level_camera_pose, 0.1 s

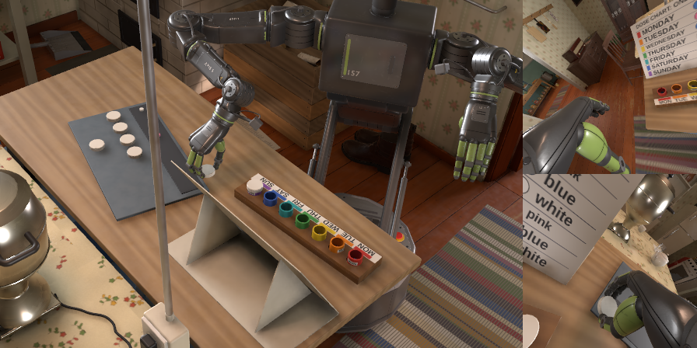R -92 1182 1331, 0 100 1, -79 0 -61, 33, tips 16 24 124, 23 71 125, 5 74 125, -10 43 56, -22 42 51. L 493 977 1163, 0 100 0, 26 0 96, 96, tips 15 12 123, 21 -106 124, 4 -106 125, -13 -107 122, -28 -104 102. Base. Camera 1262, 3 67 74, 100 -4 0
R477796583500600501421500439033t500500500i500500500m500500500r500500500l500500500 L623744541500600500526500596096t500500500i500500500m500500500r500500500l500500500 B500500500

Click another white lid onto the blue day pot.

R490796578500600501424501435018t503534487i499484496m500480493l501500500
